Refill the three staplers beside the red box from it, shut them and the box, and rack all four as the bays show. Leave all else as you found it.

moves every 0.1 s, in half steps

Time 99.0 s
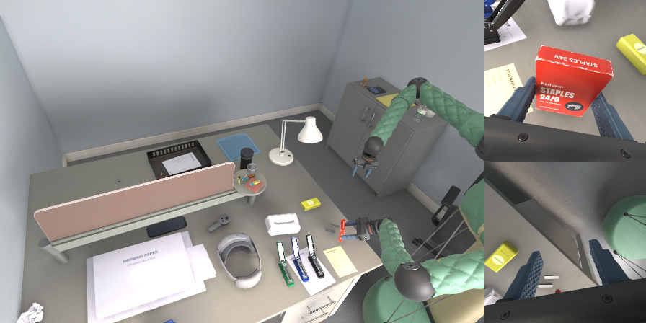C542 R684782542500600500600500490062e767689630 L653817474420554524528499596070e657722361

L524498491510500541500e524572503
L519500493507500530500e527570491
L511498493505500519500e522552487
L508498495504500512500e515534490
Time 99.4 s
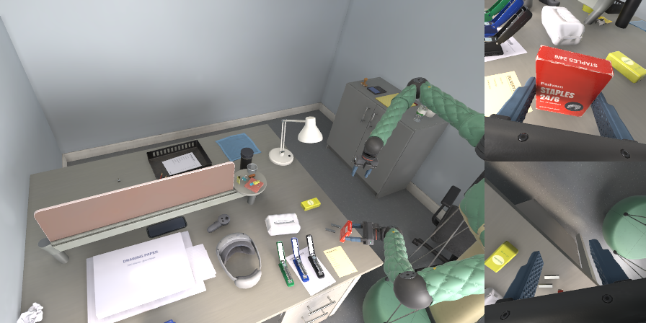C542 R684782542500600500600500490062e767689630 L657817473410533527528500596070e662735360

hold
L498498499499500497500
L495496501495500485500
L490494501492500474500
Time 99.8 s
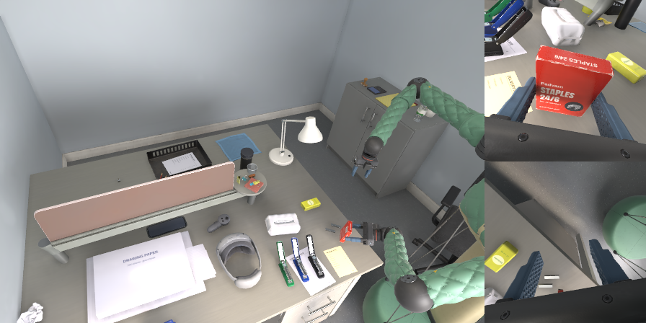C542 R684782542500600500600500490062e767689630 L657817474410535527528500596070e663736358

L486492501489500465500
L482492503488500462500
L485492505492500467500
L487492502493500473500
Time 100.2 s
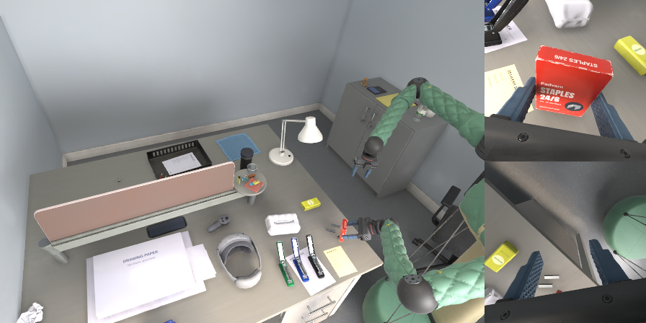C542 R684782542500600500600500490062e767689630 L653816474422559523528500596070e660729354

L487492502494500475500
L486494503492500474500
L484496504492500474500
L481498505492500471500
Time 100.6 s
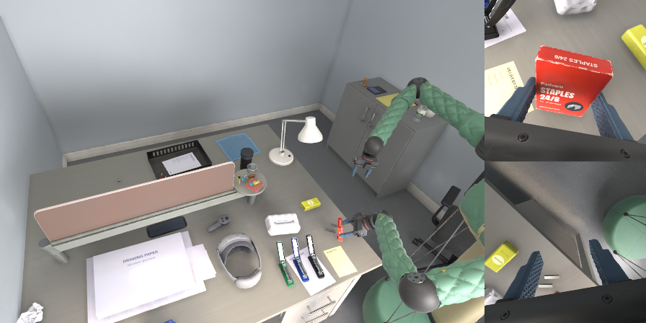C542 R684782542500600500600500490062e767689630 L650816475435574519528500596070e659723353

L476502504490500463500
L473504507487500457500
L473506507487500457500
L475504506489500460500
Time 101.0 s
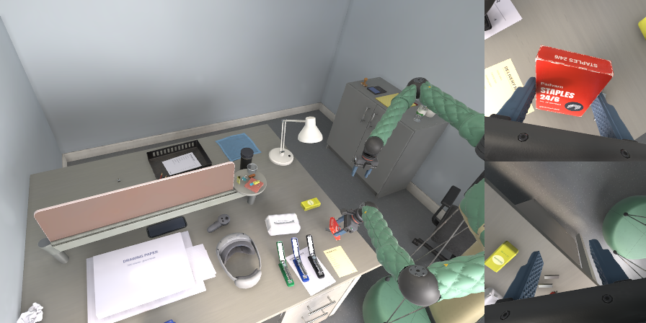C542 R684782542500600500600500490062e767689630 L644817477460591511528501596070e656715356

L481506505491500464500e492484528
L485506502491500469500
L485506502492500471500
L486508503493500473500
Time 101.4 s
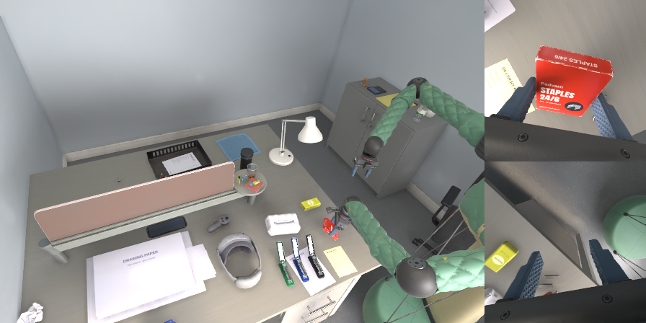C542 R684782542500600500600500490062e767689630 L639819478483598505528500596070e655712360

L486508503494500475500
L487506502493500477500
L487508502493500477500
L486508503494500480500
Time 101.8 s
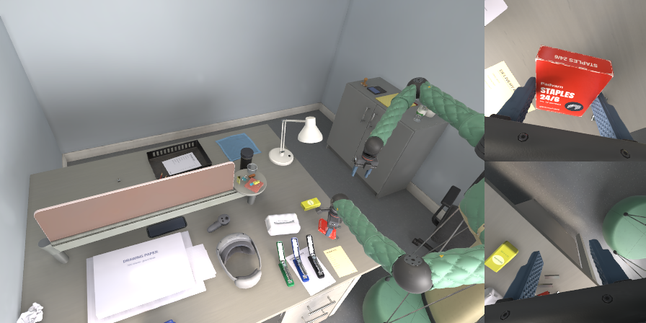C542 R684782542500600500600500490062e767689630 L636821479500600500528500596070e655715365

L487508502494498480500
L486506503494500482500
L482502503495500485500
L474498505497500489500
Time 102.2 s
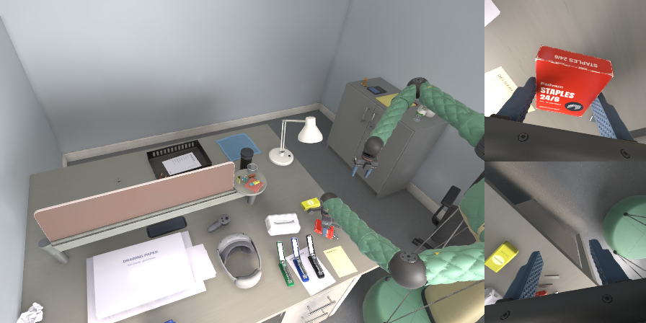C542 R684782542500600500600500490062e767689630 L632823481516599495528500596070e656719370

L466492510
L463488510e499502539
L467488508501500503500e499496532
L475490506501500505500
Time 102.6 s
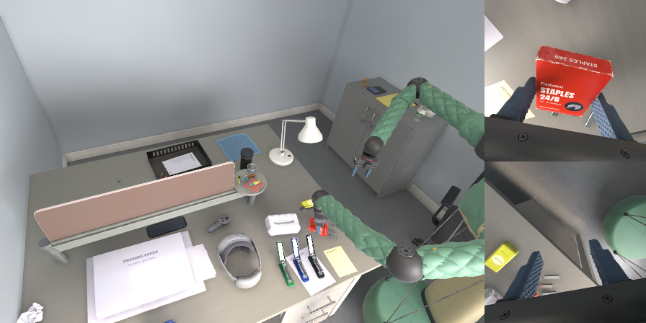C542 R684782542500600500600500490062e767689630 L625822483518598495528500596070e655718375

L490494501
hold
hold
hold
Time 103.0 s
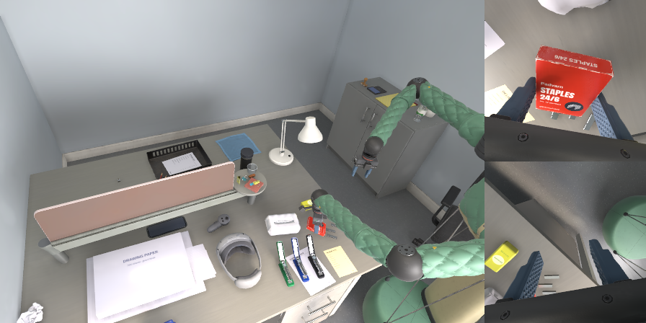C542 R684782542500600500600500490062e767689630 L623822483516599495528500596070e655718375

L501486498
L501474498
L503452495501496498500
L508434486500492496500
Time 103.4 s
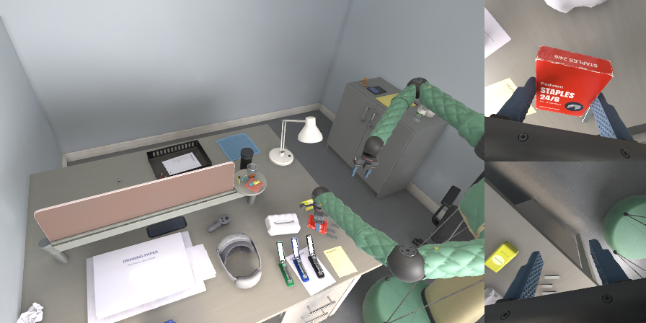C542 R684782542500600500600500490062e767689630 L623815483517599496526500597070e655716374

L522432460501478491500e495476457
L536442433500462484500e503482422
L544450412504448479500e512498395
L550458399503438476500e523508378
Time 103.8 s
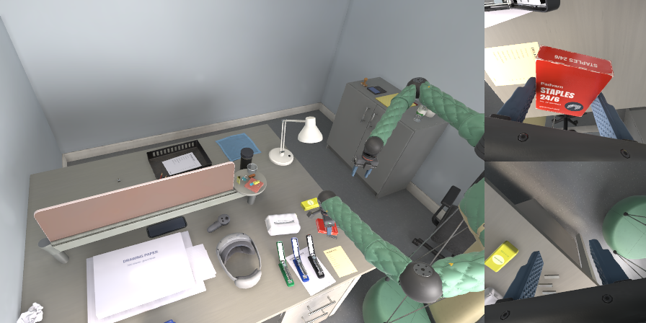C542 R684782542500600500600500490062e767689630 L631803468528596504495497600070e655710355

L554462392502434473500e533514368
R501498498500498500494 L554460392505434473500e543508360
R495506490500490500500 L552460398508436475500
R488518477500480500500 L552458396512434477500
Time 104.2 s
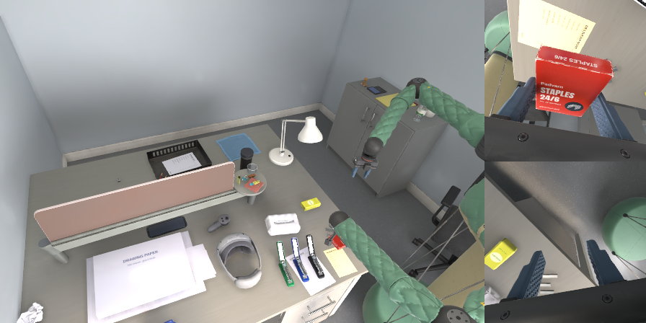C542 R683783541500600500600500496056e766689630 L642794446538589525448498585070e665710323

R476536455500464500500 L549460396517434480500e585510348
R464552436500450500500 L545460399519436481500e596506353
R457562425500442500500 L542462399519438484500e606500361
R456564422502438501500 L541462401519438484500e616496367
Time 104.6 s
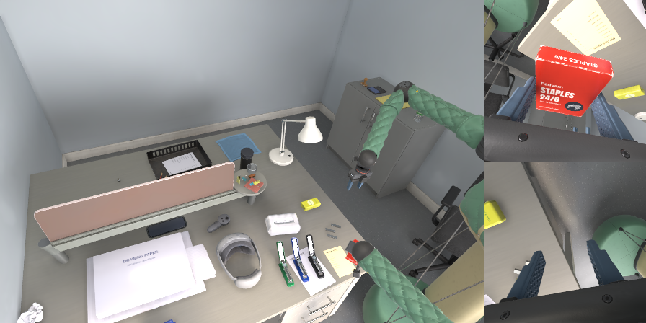C542 R675796527500600500594500533056e747693624 L651787424530579553414497551070e686710289

R458562423502436501500 L540460403522440487500e619476378
R459562426500438500500 L539460405521440492500e627472387
R458560427499440502500 L537460405521442496500e636474395
R459562426499440502500 L535460404524442498500e646478406
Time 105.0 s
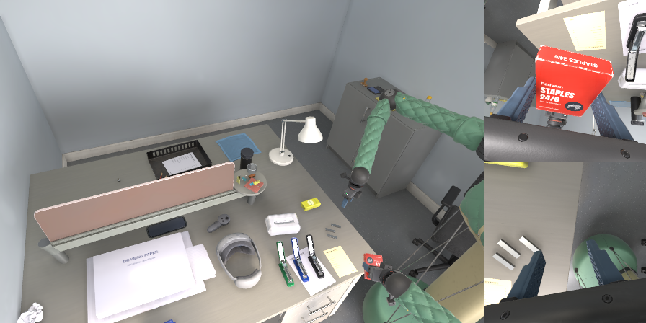C542 R666808513500600500573500568056e724700612 L657779406508570571401498514070e715704263

R457562425500438500500 L533460403525440501500e650474418
R456560426500440500500 L531460402523440500500e650466430
R463552438499448502500 L529466414521450501500e626466450
R476536459499464502500 L520476440513464501500
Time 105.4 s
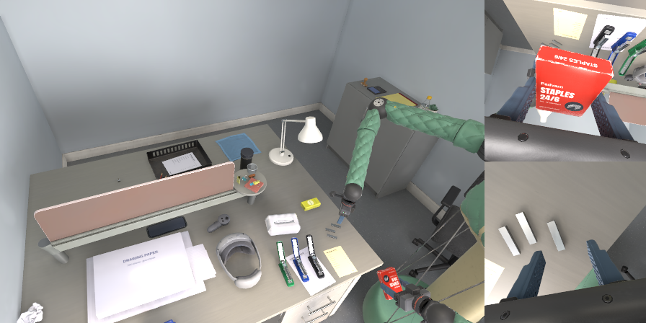C542 R657821497500600500537500593056e705706598 L664771385475556579404499471070e748696247

R485522479499478502500 L513484468509478501500
R494508494 L507490492
hold
hold
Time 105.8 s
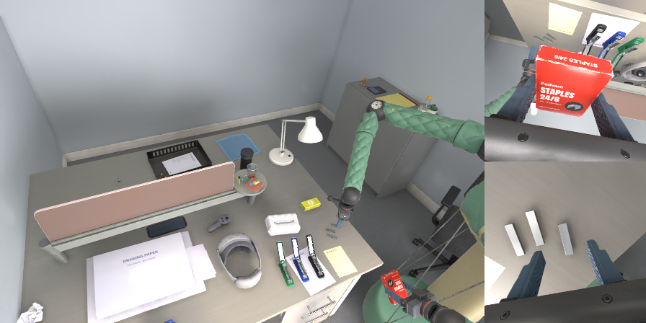C542 R655824494500600500528500596056e702708594 L665769380467553578408500462070e756694245

hold
hold
hold
R504496505 L503498507
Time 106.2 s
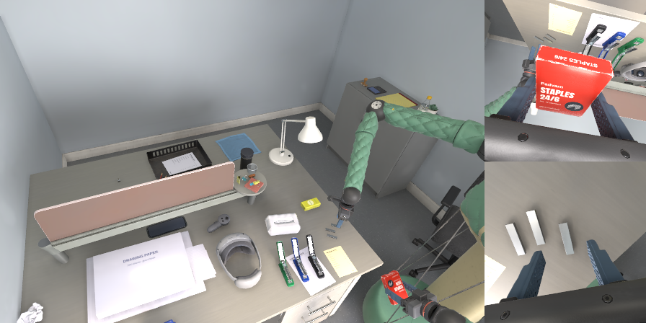C542 R655824494500600500528500596056e702707594 L665770380468553578408500462070e756694244

R503498507
hold
hold
hold
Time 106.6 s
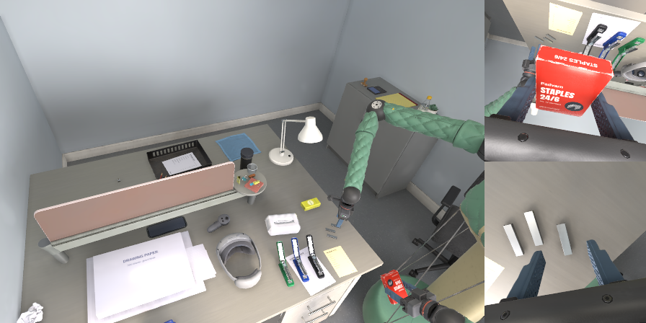C542 R655824495500600500528500596056e702707595 L665770381468553578408500462070e755694245

R511508497500500500468
R520522494
R525534494
R524536496e490520485
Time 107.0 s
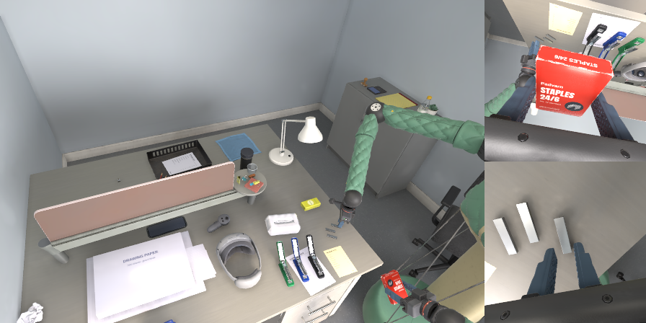C542 R658829493500600500528500596024e702710594 L665770381468553578408500462070e755694245

R515528498e490518485
R505516499e491512488
R503508502
R502504501
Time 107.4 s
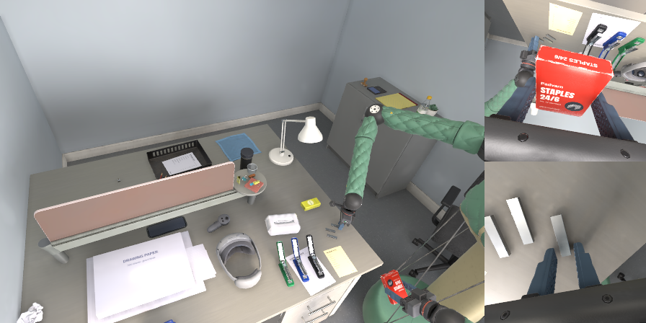C542 R660834493500600500528500596024e701712593 L665770381468553578408500462070e755694245

hold
hold
R503498502500500500486
hold
hold
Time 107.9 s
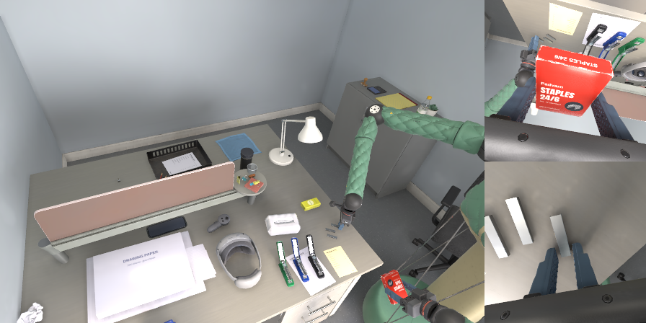C542 R660834493500600500528500596012e701713592 L665770381468553578408500462070e755694245

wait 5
R500498500
hold
hold
hold
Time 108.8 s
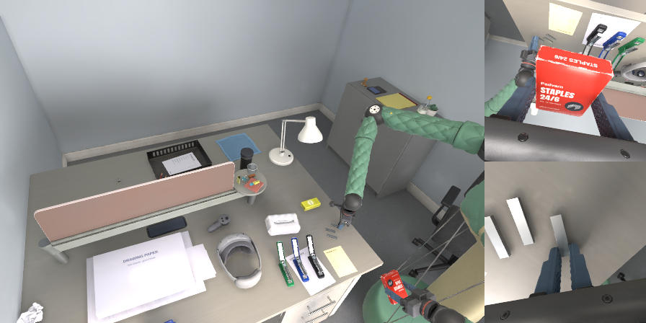C542 R660834493500600500528500596012e701713592 L665770381468553579408500462070e755694245

R502490501
R501480498
R495468485500506500500
R486462468500516500500
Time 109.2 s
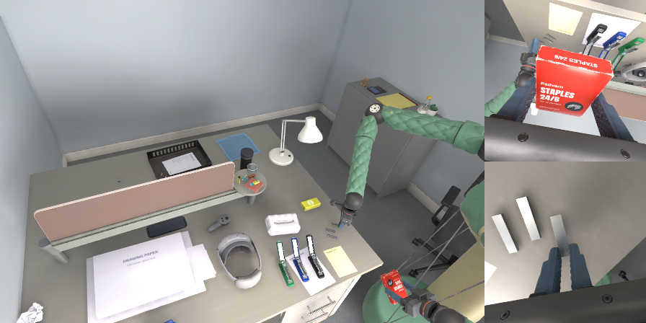C542 R659829490500600500532500595012e701711592 L665770381468553578408500462070e755694245

R470462442500528500500
R459466421500538500500
R455470409500544500500e441516427
R451472403500548500500e439516419
